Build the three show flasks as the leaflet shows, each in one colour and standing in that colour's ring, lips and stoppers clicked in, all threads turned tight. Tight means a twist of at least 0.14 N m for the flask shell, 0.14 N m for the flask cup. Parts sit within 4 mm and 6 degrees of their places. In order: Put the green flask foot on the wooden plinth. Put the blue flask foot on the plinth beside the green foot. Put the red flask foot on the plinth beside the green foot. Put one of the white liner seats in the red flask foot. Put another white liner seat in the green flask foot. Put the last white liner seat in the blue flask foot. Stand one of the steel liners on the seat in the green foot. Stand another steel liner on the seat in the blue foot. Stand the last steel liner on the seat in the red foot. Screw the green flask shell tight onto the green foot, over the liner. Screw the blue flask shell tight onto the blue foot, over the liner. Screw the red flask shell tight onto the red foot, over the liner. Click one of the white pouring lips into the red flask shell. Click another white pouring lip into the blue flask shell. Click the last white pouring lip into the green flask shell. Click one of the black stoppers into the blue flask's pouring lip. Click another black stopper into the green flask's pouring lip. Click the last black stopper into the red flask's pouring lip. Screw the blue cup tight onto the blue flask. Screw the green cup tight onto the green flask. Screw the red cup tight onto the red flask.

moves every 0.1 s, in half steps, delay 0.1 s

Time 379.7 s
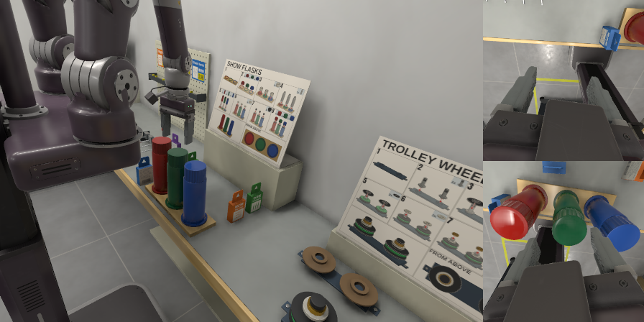C527 R463585442500600500587500450079e453465414 L395584496500600499557499418077e386462472

R578496420498518498500
R578496420498518498500
R578498420498518498500
R580498421498518498500
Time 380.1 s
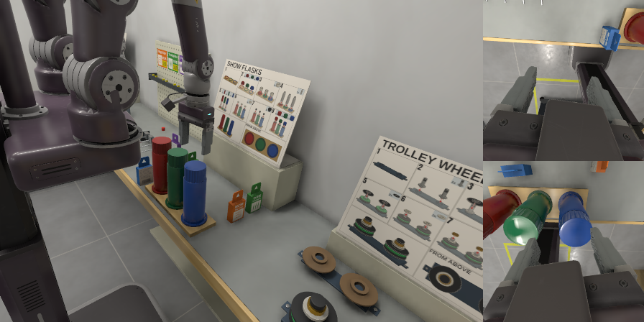C527 R480584426499600501580501440079e462463404 L395584496500600499557499418077e386462472

R580498421498516496500
R580496421498516496500
R578498420496518498500
R576498424496518498500
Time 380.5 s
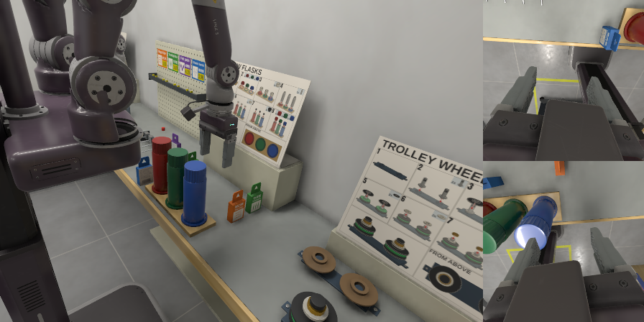C527 R496584410500600501573501432079e470463395 L395584496500600499557499418077e386462472

R563498436498514498500
R546500453498510498500
R525500473
hold
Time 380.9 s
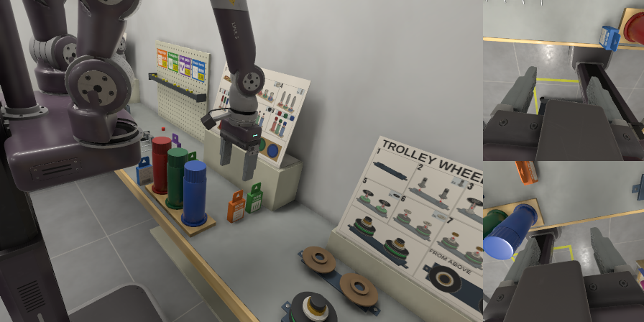C527 R510583397500600500566501425079e477465388 L396584496500600499557499418077e386462472

R500498498498502498500
hold
hold
hold
